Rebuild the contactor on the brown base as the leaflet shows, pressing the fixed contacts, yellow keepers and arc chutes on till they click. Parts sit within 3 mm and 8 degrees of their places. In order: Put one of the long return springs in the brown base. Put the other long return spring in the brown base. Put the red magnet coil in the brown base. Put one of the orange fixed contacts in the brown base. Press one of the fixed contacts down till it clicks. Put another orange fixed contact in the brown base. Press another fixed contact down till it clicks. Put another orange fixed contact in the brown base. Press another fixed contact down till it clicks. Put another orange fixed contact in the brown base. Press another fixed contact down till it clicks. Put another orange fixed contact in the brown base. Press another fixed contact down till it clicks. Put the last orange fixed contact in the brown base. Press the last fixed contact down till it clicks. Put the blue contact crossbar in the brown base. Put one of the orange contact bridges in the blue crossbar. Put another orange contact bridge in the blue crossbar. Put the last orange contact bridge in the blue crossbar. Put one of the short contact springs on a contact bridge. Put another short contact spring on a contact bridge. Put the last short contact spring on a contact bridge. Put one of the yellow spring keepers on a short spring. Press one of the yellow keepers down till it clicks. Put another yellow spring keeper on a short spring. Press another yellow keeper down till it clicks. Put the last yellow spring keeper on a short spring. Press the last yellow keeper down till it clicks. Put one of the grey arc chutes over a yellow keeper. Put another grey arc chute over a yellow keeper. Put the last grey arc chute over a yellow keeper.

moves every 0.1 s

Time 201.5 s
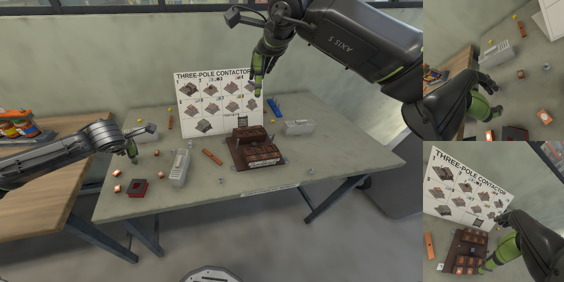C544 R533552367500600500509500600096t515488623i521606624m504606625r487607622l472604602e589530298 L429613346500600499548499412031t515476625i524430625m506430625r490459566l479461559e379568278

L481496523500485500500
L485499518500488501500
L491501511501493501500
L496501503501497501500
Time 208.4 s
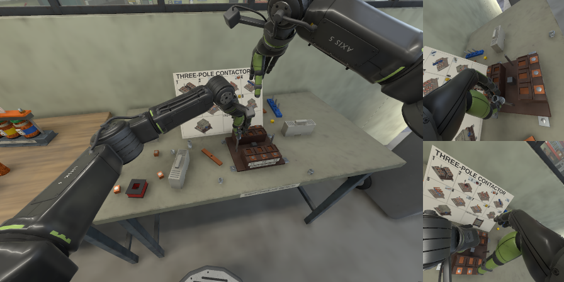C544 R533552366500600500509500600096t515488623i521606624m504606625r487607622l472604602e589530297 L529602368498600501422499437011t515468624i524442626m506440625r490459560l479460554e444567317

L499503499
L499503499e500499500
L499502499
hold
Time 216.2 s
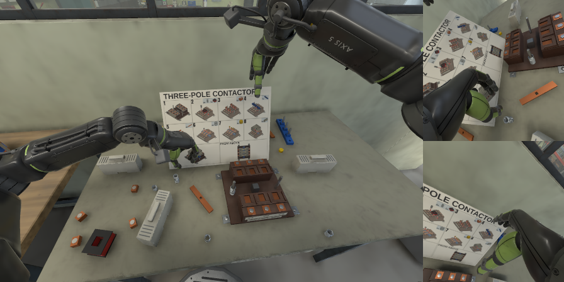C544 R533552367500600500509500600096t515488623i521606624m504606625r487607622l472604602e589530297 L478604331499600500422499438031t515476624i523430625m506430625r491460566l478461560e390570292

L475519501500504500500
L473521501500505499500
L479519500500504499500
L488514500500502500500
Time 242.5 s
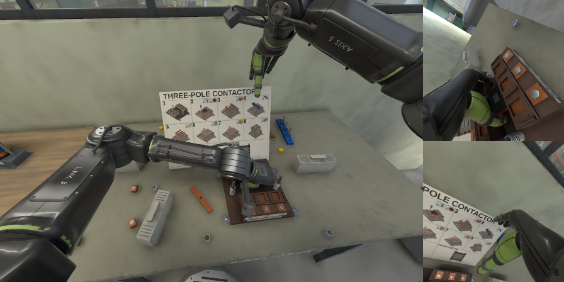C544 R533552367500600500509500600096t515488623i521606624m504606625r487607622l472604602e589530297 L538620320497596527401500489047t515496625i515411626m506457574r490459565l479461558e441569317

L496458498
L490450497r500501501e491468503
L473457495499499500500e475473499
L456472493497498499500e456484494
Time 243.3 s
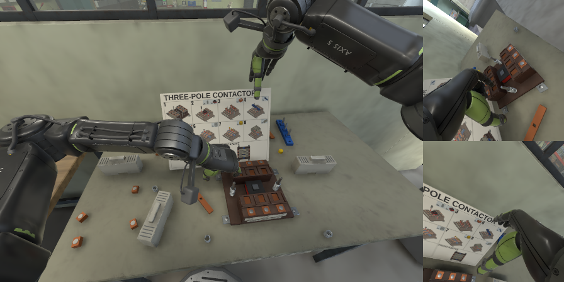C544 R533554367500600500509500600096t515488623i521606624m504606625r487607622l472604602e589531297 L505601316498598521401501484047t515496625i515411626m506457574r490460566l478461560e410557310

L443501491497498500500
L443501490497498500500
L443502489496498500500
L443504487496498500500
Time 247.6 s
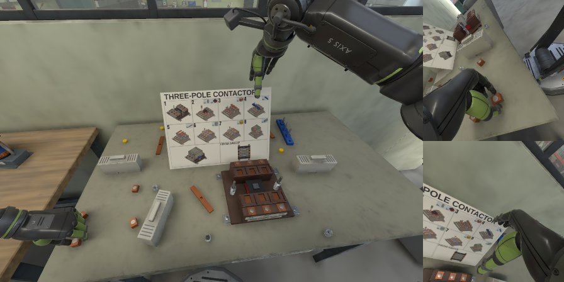C544 R534553367500600500509500600096t515488623i521606624m504606625r487607622l472604602e589531298 L404630282500600500403500474011t515472625i515435626m506457575r490460566l479461560e373551212

L500498499500485499500t500494500i500505500
L500498499501489500500t500495500i500505500
Lt500495500i500505500
L501499499500499500500t500497499i500503499
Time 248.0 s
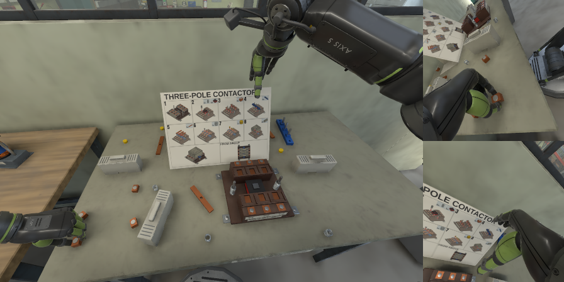C544 R534553367500600500509500600096t515488623i521606624m504606625r487607622l472604602e589531298 L404630282501600501408501462006t515468625i515438626m506457575r490460566l479461560e374550209

Lt501493497i501507497m500500498r500500498l500500499
Lt501488496i502511496m500500497r500500497l500500497
Lt501487496i502512496m500500497r500500497l501500497
Lm500500497r500500497l501499497
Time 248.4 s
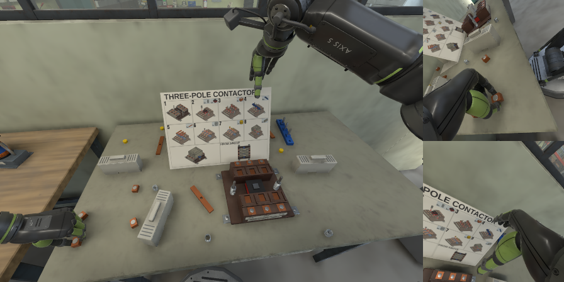C544 R534553367500600500509500600096t515488623i521606624m504606625r487607622l472604602e589531298 L404630282501600500408501461004t515467624i516439625m507457572r490460563l479461557e374550209

Lm500500497r500500497
Lm500500497r500500497l500500498
Lm500500497r500500497l500500498
L502497500
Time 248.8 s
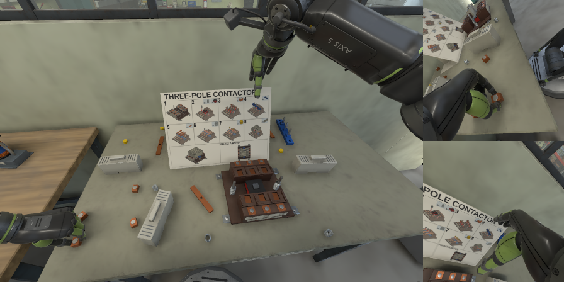C544 R534553367500600500509500600096t515488623i521606624m504606625r487607622l472604602e589531298 L404630282501600500408501461004t515467624i516439625m507456568r490460560l479460554e374550209

L509489502m500500497r500499497l500499498
L519481506500501500500
L533477513500503501500m500500497l500499498e495501513
L546477518500504501500r499499499
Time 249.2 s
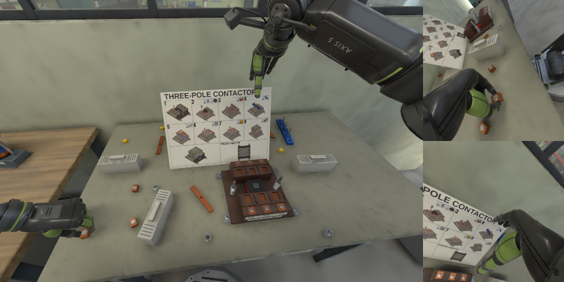C544 R534553367500600500509500600096t515488623i521606624m504606625r487607622l472604602e589531298 L415622287500600500407500464004t515467624i516439625m507456565r490459557l479459552e373549212

L552477520500503500500
L552477520500503499500m500499498r500499499l500499499
L551477520500504499500
L552477520500504500500
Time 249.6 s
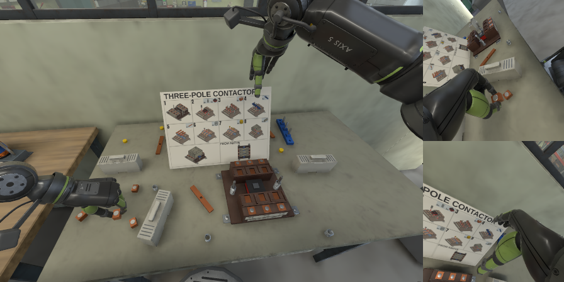C544 R533552367500600500509500600096t515488623i521606624m504606625r487607622l472604602e589531298 L437612296500600500405500470005t515467624i516439625m507455562r490458556l478458551e368551230

L553479520501503500500
L554481520501503499500
L554484521500503499500
L554487521500503500500e520506573
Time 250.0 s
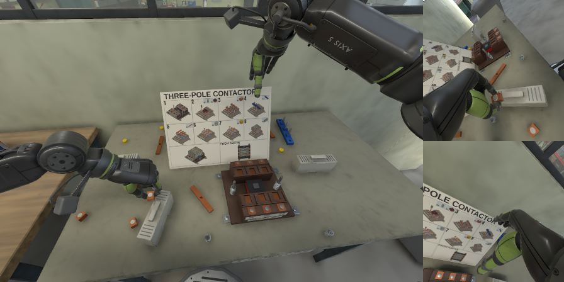C544 R533552367500600500509500600096t515488623i521606624m504606625r487607622l472604602e589531298 L461605305500600500403500475005t515467624i516439625m507455562r490458556l478458551e370556260

L555491521500503500500e529503571
L556494521501503500500e535503566
L556498521501504499500e542504560
L555501521501504499500e544504552
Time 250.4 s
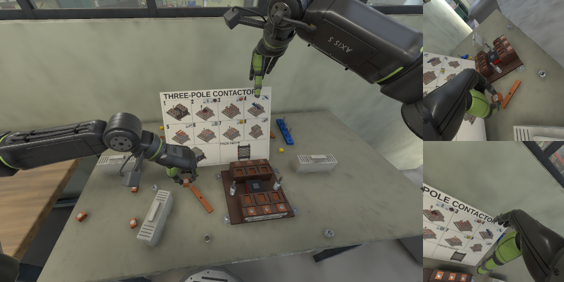C544 R533553367500600500509500600096t515488623i521606624m504606625r487607622l472604602e589530297 L485603315500600500402500480005t515467624i516439625m507455562r490458556l478458551e386557290

L555504521500503499500e547504546
L555506521500503499500e549504540
L554507521501503500500
L553507521501503500500
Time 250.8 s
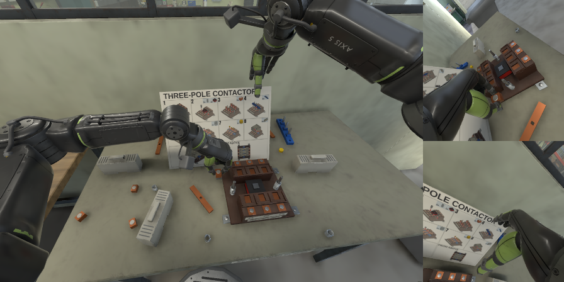C544 R533552367500600500509500600096t515488623i521606624m504606625r487607622l472604602e589530297 L509606325500600500401500485005t515467624i516439625m507455562r490458556l478458551e408558308

L550507520501503499500
L545507518501503499500
L529510512
L514513506501501500500
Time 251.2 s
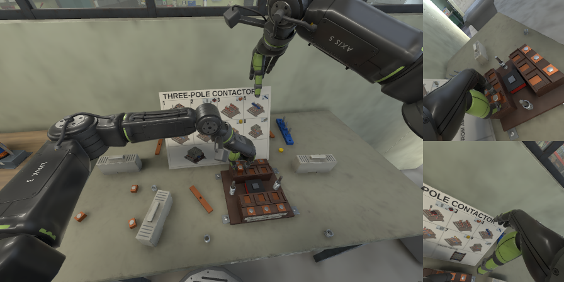C544 R533552366500600500509500600096t515488623i521606624m504606625r487607622l472604602e588530297 L526610331500600500401500489005t515467624i516439625m507455562r490458556l478458551e426561316

L504509502
L500502500500500499500
L498499499500500499500
hold
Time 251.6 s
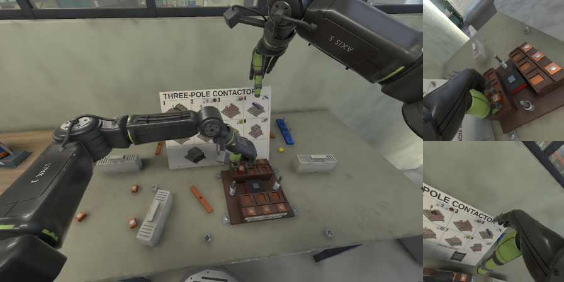C544 R533552366500600500509500600096t515488623i521606624m504606625r487607622l472604602e589530297 L526612332501600500401501489005t515467624i516439625m507455562r490458556l478458551e428563316

L499500499501500501500
L499502499505498505500
L498503499508496508500
L499502498508496507500e510488503
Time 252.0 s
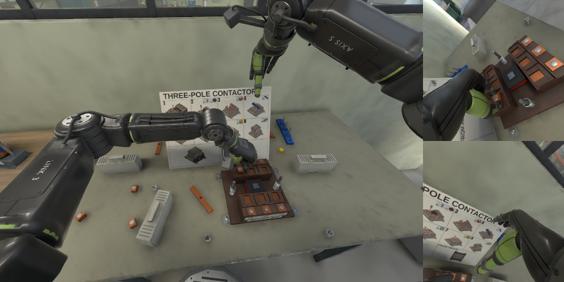C544 R533552366500600500509500600096t515488623i521606624m504606625r487607622l472604602e589530297 L526613332492599508401494485005t515467624i516439625m507455562r490458556l478458551e430561316

L501502498506498505500
L501501498
L501500497
L501499496
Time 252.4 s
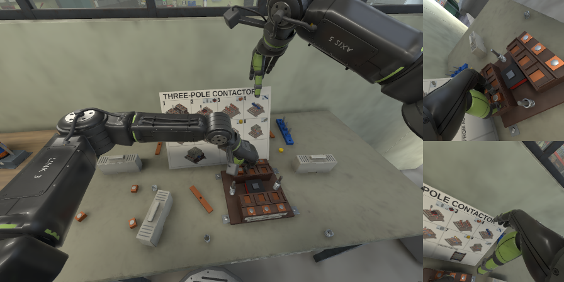C544 R533552366500600500509500600096t515488623i521606624m504606625r487607622l472604602e589530297 L526614332489599512402491484005t515467624i516439625m507455562r490458556l478458551e432559317

L501500496
L500500499496500497500
L498501501493500494500
L497502501493501494500
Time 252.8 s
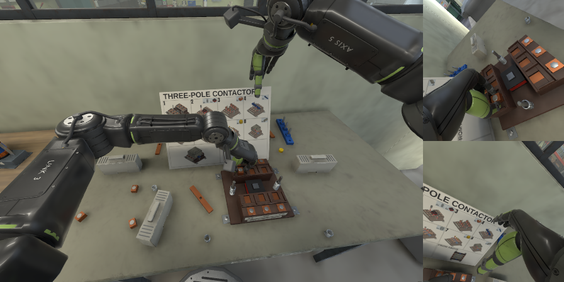C544 R533552366500600500509500600096t515488623i521606624m504606625r487607622l472604602e589530297 L526615332495600505401496485005t514467624i515439625m507455562r490458556l478458551e430561317

L497502501494501495500
L498501500497500497500
hold
hold
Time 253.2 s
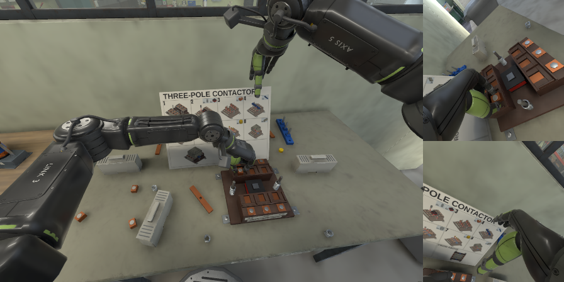C544 R533552366500600500509500600096t515488623i521606624m504606625r487607622l472604602e589530297 L526615332498600501401499485005t515467624i515439625m507455562r490458556l478458551e428563316

hold
Lt502491497i502509497r500499500
L500500499t501497499i501503499
Lt500501500i500499500r500501500
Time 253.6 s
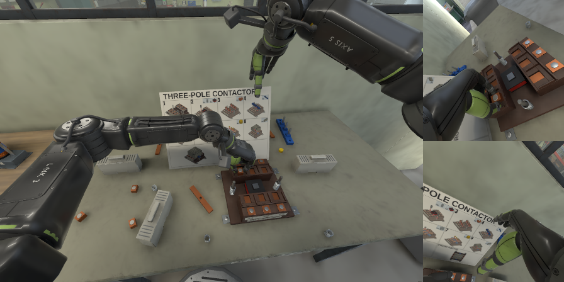C544 R533552366500600500509500600096t515488623i521606624m504606625r487607622l472604602e589530297 L526615332498600501401499485006t515467624i516438625m507455562r490457556l478458551e428563316

Lt499503500i499497500r500501500
Lt499505500i499495500
Lt500507500i500494500m500501505r500500503l500502503
Lt500509501i500493501m500501504r500501503l500501503
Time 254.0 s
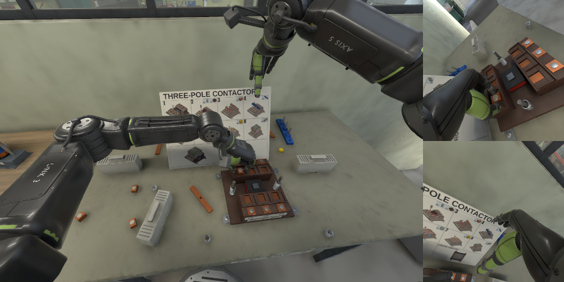C544 R533552366500600500509500600096t515488623i521606624m504606625r487607622l472604602e589530297 L526615332498600501401499485008t515469623i516436624m507456565r491459558l478459552e428563316

Lt500510501i499492501m500501507r500501507l501502506
Lt500510501i499491501l501501503
L499500499t500511501i499490501l500500502
L499499499t500511502i499490502m499500502r499500502l500500502
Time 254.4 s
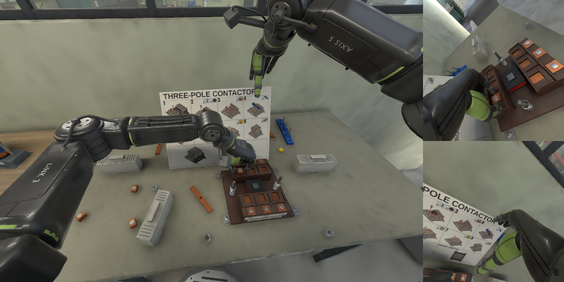C544 R533552367500600500509500600096t515488623i521606624m504606625r487607622l472604602e589530297 L526615332499600501401499485010t515471623i516434624m507457570r491459564l478460556e428563316

L499493499t500512502i499490502m499500502r499500502
L498487499499500501500t500503501i500497501m500499503r500500502l501501503
L491487501495500506500t500491499i500507499m500499501r500500499l501500500
L485491502491500511500t501483497i501515497m500500497r500500497l500500497
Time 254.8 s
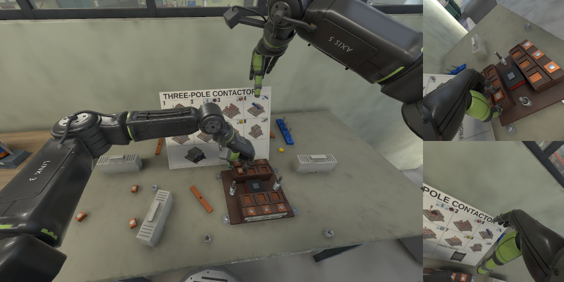C544 R533552367500600500509500600096t515488623i521606624m504606625r487607622l472604602e589530297 L523611332492600496401491485012t515472624i516434625m506456573r490460565l479461558e429560316

L489496501493500508500t499500500i499500500m500500501r500500501l500500501
L496500499t499506501i499495501r500500502l500500502
L499505499
L499508499m500500501
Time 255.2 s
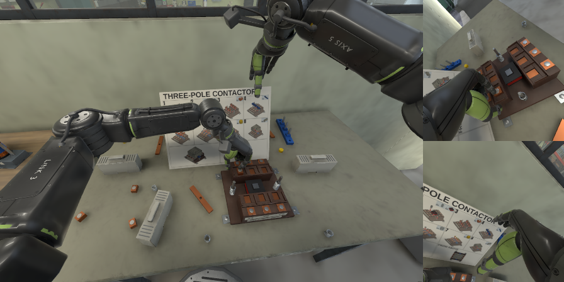C544 R533552366500600500509500600096t515488623i521606624m504606625r487607622l472604602e589530297 L521611332488599492402487486014t514474624i515434625m506456574r490460566l479461559e430559317

L499510499e501502500
L498512499i500496501
hold
Li499492502
